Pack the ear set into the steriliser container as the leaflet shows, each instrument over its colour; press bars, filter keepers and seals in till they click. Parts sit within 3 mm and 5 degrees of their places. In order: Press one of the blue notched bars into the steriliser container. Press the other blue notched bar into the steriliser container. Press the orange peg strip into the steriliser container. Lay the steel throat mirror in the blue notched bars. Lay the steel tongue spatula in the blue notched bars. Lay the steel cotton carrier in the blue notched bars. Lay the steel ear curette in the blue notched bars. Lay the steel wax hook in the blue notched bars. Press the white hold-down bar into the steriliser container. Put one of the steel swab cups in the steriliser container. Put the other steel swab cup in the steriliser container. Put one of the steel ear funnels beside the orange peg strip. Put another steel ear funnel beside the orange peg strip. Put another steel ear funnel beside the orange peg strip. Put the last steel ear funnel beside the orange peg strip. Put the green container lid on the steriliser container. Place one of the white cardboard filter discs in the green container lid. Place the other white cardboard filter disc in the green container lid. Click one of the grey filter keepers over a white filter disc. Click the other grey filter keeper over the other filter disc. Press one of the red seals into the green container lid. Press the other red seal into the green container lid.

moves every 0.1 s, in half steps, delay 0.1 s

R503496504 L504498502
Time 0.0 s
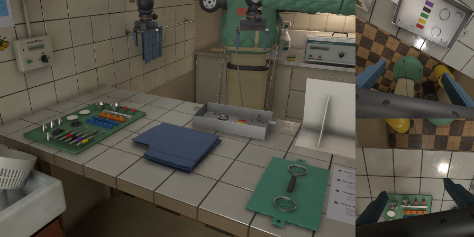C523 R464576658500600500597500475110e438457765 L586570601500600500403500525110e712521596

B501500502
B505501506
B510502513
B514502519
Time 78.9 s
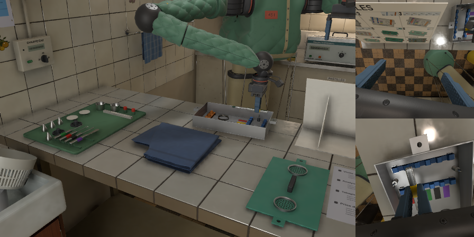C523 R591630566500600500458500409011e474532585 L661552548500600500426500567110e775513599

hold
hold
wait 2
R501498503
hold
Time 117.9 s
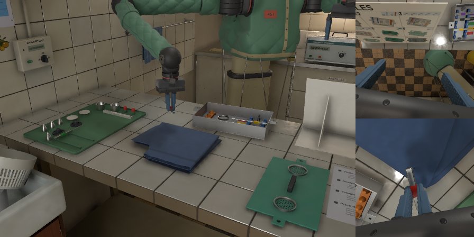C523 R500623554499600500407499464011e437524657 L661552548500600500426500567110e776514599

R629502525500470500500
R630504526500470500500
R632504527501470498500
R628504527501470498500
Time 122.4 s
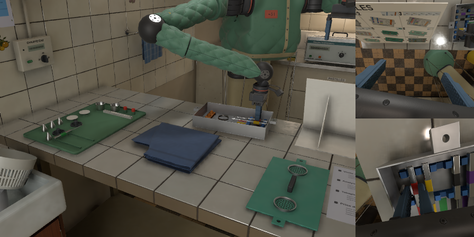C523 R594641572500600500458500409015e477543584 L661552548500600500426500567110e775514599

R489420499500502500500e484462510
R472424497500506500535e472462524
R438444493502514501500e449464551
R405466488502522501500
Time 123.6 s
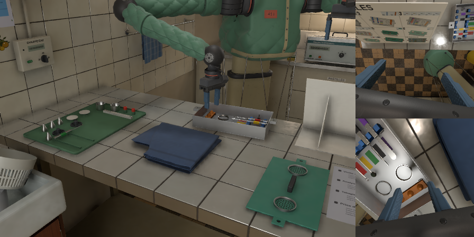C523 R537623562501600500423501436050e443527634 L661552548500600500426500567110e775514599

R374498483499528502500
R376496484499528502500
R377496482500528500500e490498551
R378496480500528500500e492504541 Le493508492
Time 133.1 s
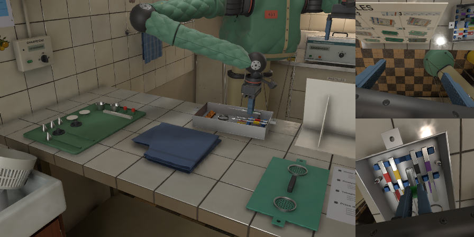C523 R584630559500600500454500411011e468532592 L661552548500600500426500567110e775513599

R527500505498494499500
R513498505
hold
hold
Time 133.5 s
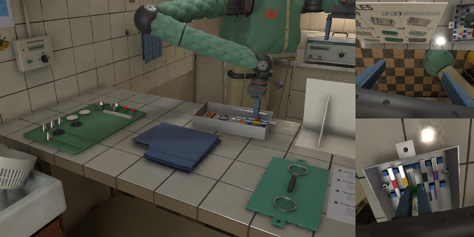C523 R589630559500600500458500409011e473533587 L661552548500600500426500567110e775513599

hold
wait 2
R500498500
hold
R501498503
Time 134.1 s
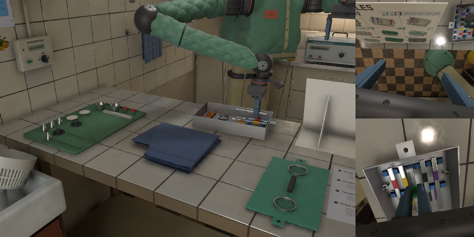C523 R589630559500600500458500409011e473533587 L661552548500600500426500567110e775513599

hold
hold
R501508503
R503522504
R503538504
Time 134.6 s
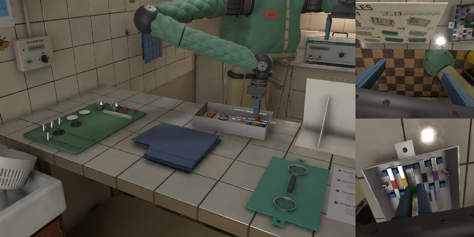C523 R589631559500600500458500409011e473534587 L661552548500600500426500567110e775513599

R501546503
R501542503
R501532503500500500500
R501524503
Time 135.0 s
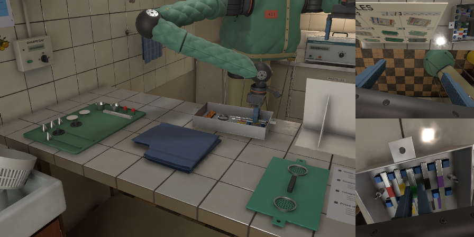C523 R589641559500600500458500409011e475538585 L661552548500600500426500567110e775513599

R501514503
R501506503
hold
hold
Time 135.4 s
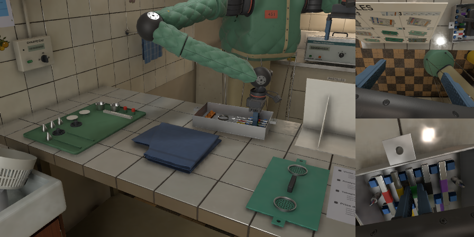C523 R589645559500600500458500409011e476540585 L661552548500600500426500567110e775513599

hold
R504496502500500500510
R504496502500500500505
hold
hold
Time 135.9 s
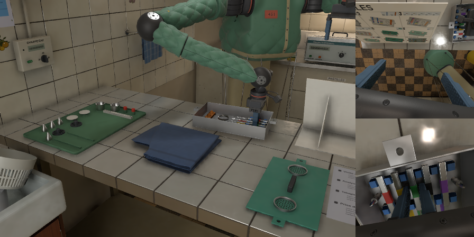C523 R589645559500600500458500409017e476540585 L661552548500600500426500567110e775513599

hold
R501498503
R501492503
R501480503e505492494
R501460503e500480496
R501438503e496474500
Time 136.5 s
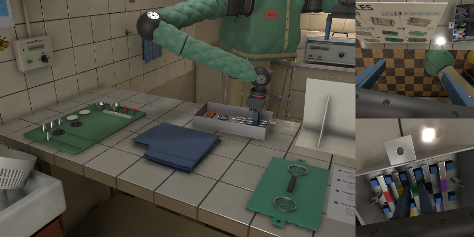C523 R589643559500600500458500409016e475539585 L661552548500600500426500567110e775513599

R493422505e488472510
R480416508e476466521
R452432516500500500525
R415456522
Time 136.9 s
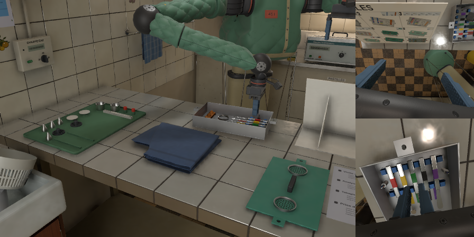C523 R587629560500600500458500409016e471533589 L661552548500600500426500567110e775513599

R389482529500502500500
R374492532
R374496532502502501500
R373498534
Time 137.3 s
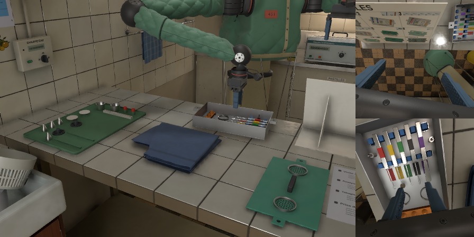C523 R565623565501600500457500410041e454529612 L661552548500600500426500567110e775513599

R374498532499502502500
R376498531499504502500
R376498531
R374498532e475490620
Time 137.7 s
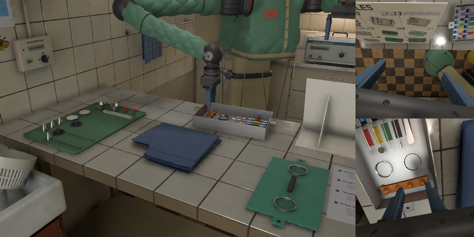C523 R536623571500600500456500410041e441526642 L661552548500600500426500567110e776513600

R374498532500502500500e482494619
R374500532e489496614
R374500532499502502500e496494597
R374504532e498490587
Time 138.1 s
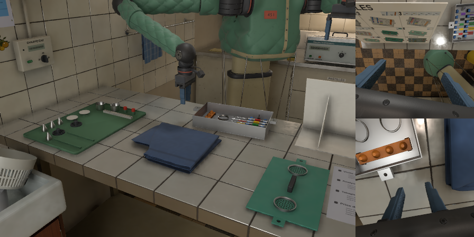C523 R509624578501600500454500411041e436523671 L661552548500600500426500567110e775514599

R373504534502504501500e502492580
R375504530e504492572
R375508530499502502500e506494559
R375510533499502502500e507494548
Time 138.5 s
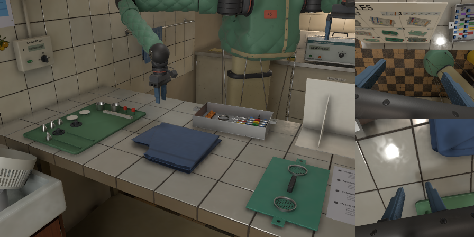C523 R481625584501600500453501412041e436521693 L661552548500600500426500567110e775514599

R375510533e506492541
R374510532499502502500e505492534
R378512532e504498522
R392510528500502500500e503502513
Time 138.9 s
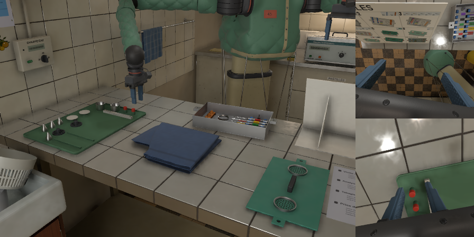C523 R453628591500600500451500413041e438519705 L661552548500600500426500567110e775514599

R408514522e500504500
R433522517499502502500e497506487
R461526511e496506482
R484522505
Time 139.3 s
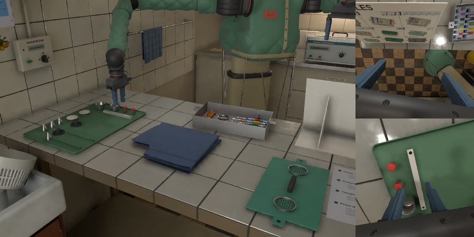C523 R433633595501600500450500413041e439520709 L661552548500600500426500567110e775514600

R497512505
hold
R503498504
hold
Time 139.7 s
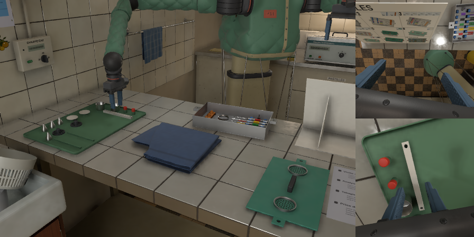C523 R430636596500600500450500413041e438520708 L661552548500600500426500567110e776514600

hold
R502504501500500500482
R502514501
R502522501
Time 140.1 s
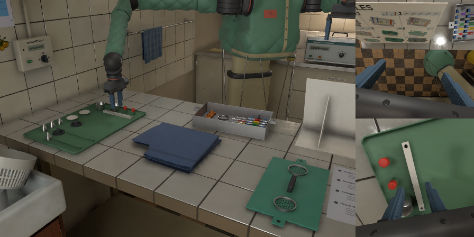C523 R430637596500600500450500413033e438520707 L661552548500600500426500567110e776514600

R502526501
R504526502e494512472
R503522504
R502518501
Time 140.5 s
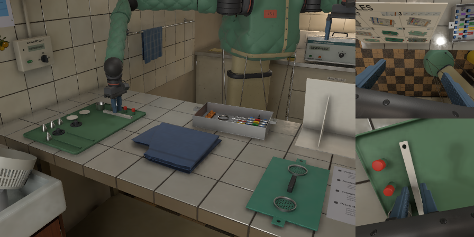C523 R430643596500600500450500413023e438521704 L661552548500600500426500567110e776514600

R501512503
R501504503
R501498503
R501496503500500500477
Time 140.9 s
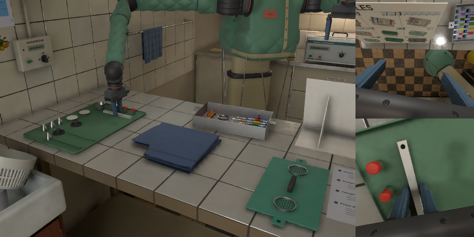C523 R430647596500600500450500413023e437521702 L661552548500600500426500567110e776514600

hold
hold
hold
hold
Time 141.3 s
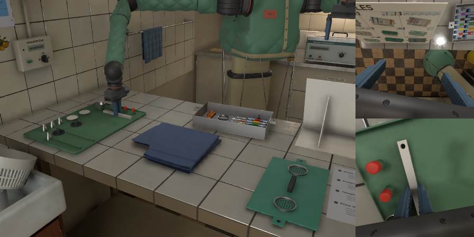C523 R430647596500600500450500413013e437521702 L661552548500600500426500567110e776514600

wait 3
R504486502
R504472502
R504448502e503500513
R508430502500502500500e505500521
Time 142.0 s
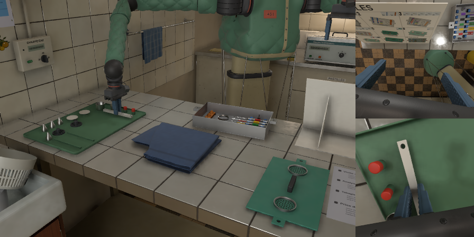C523 R430644595500600500450500413013e437521703 L661552548500600500426500567110e776514600

R521420499500506500500e504494518
R539424495500510500500e502492505
R567440487500516500500e499498493
R596456479500524500500e496504478
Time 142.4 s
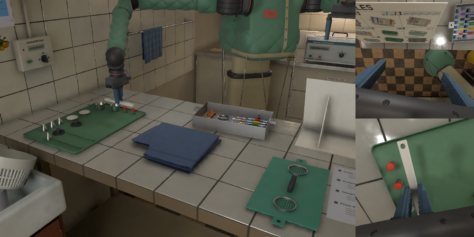C523 R435629595500600500447500415013e439519710 L661552549500600500426500567110e776514600

R617478474500530500500e491508460
R624490473501534498500e489504443
R628496473501534498500e487506433
R625500474500532500500e487514428
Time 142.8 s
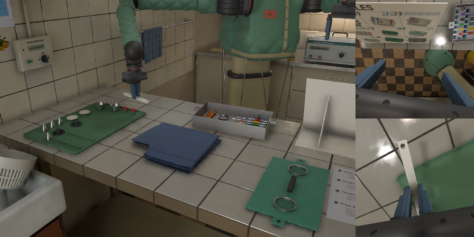C523 R458623589500600500430500429013e438519705 L661552548500600500426500567110e775514599

R628498473498534499500e490516419
R627496475498534499500e492512410
R630498474500534500500e494514398
R631500473501534498500e497514384
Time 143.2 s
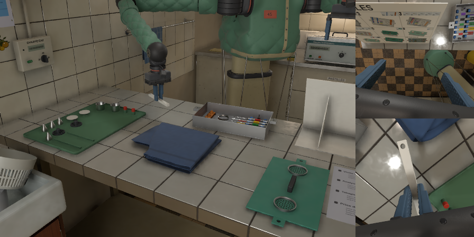C523 R485623583500600500414500448013e436522691 L661552548500600500426500567110e775514599

R625500472501534498500e500508381
R625502474500534500500e506510373
R631502473498534499500
R625504474498534499500
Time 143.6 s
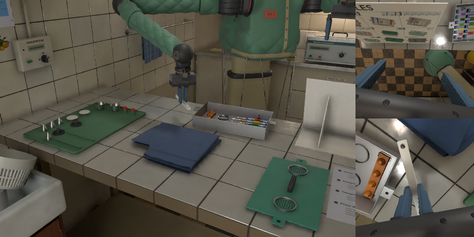C523 R513624577500600500404500472013e436524667 L661552548500600500426500567110e775514599

R630504474500534500500
R630506474500534500500
R625508474500534500500e554510346
R625508474499534497500e566510349
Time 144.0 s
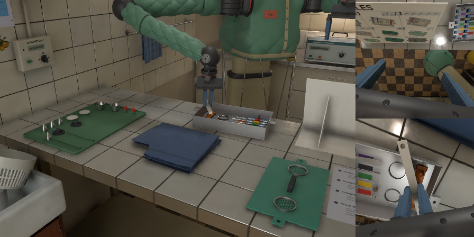C523 R540626570499600500400499497013e442527637 L661552548500600500426500567110e775514599

R625508474498534499500
R623512475500534500500
R615510478500530500500
R602510480498526499500e579518394
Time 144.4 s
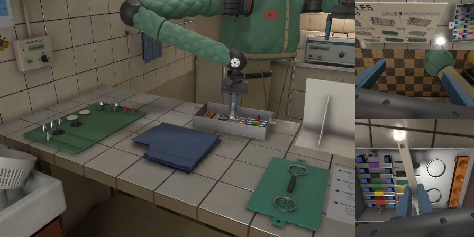C523 R567629564499600500403499522013e457530606 L661552548500600500426500567110e775514599

R581506483498522499500e567512417
R565504488501518498500e555510436
R543502495501512498500e539514459
R527500496498508499500e531510471
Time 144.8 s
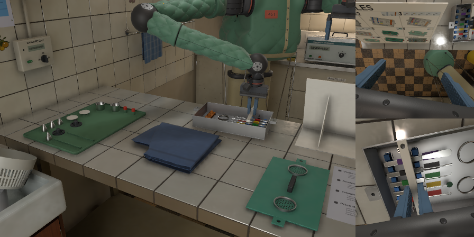C523 R585631560500600500408500538013e470532589 L661552548500600500426500567110e775513599

R512498499
hold
hold
R503510504
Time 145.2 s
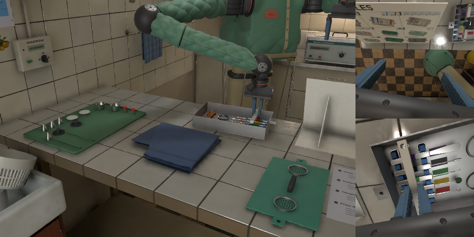C523 R589632559500600500409500542013e473533586 L661552548500600500426500567110e775513599

R503524504
R503532504
R501534503
R501530503
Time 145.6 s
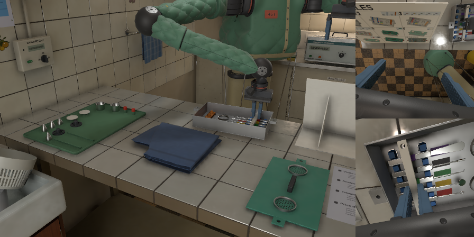C523 R589637559500600500409500542013e474536585 L661552548500600500426500567110e775513599

R501522503
R501516503
R503514504
hold
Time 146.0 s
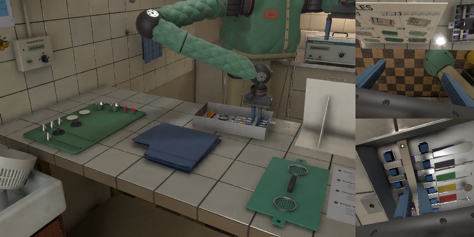C523 R589642559500600500409500542013e475538585 L661552548500600500426500567110e775513599

R503512504
R503506504
R503500504
R503498504
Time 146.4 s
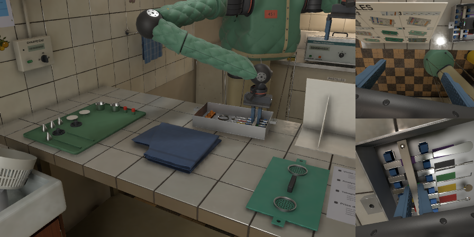C523 R589642559500600500409500542013e475538585 L661552548500600500426500567110e775514599

hold
hold
R503496504
hold
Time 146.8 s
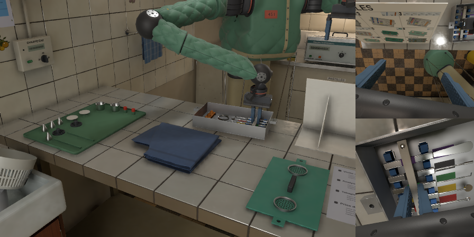C523 R589642559500600500409500542013e475538585 L661552548500600500426500567110e775513599

hold
hold
R501496503
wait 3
R501496503500500500510
R501496503500500500509
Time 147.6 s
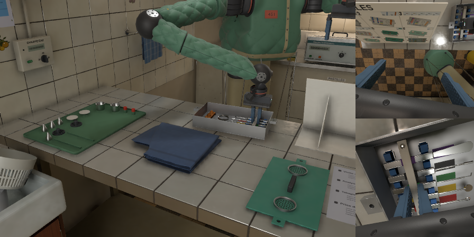C523 R589642559500600500409500542013e475538585 L661552548500600500426500567110e775513599

hold
hold
R503496504
R503486504
R503470504
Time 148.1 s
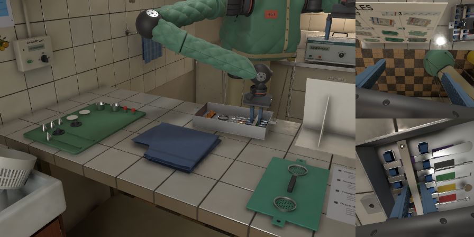C523 R589641559500600500409500542022e475538585 L661552548500600500426500567110e775513599

R501446503
R493428505500500500540
R469426513500500500540e472466528
R439436523500500500540
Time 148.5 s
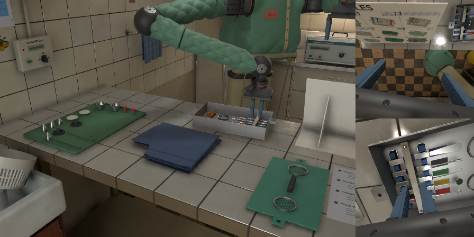C523 R588631559500600500409501542022e472534588 L661552548500600500426500567110e775513599

R408462534502500501531
R383486539
R373496543
R373498543
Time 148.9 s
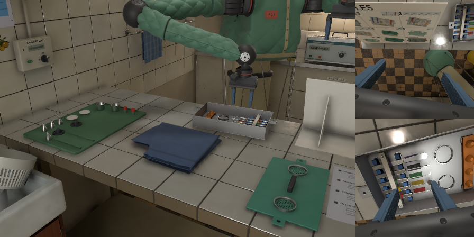C523 R569623565500600500409500542062e456529608 L661552548500600500426500567110e775513599

R373498543
R375498542
R373498543
R373496543e468486641
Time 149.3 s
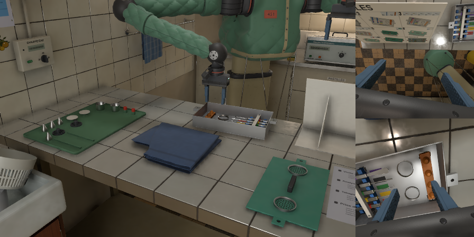C523 R541623574500600500409500542073e441526640 L661552548500600500426500567110e775514599

R373496543e476490638
R373498543e484490633
R373500543e494488618
R375502542499500502500e500486610
